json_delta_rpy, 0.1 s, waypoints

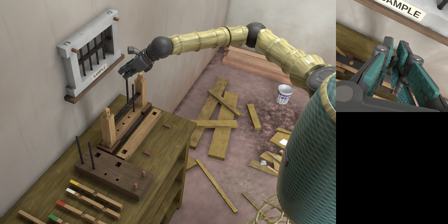R 833 -425 328, 70 -9 -71, -12 -99 0, 9. Base. Camera 489 704 1214, 9 -72 -69, -98 -17 4

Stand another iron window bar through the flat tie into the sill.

{"arm": {"position": {"x": 0.0, "y": 0.0, "z": -2.0}, "grip": 0.00}, "base": {"forward": -0.1, "left": 0.0, "turn_left": 0.0}}
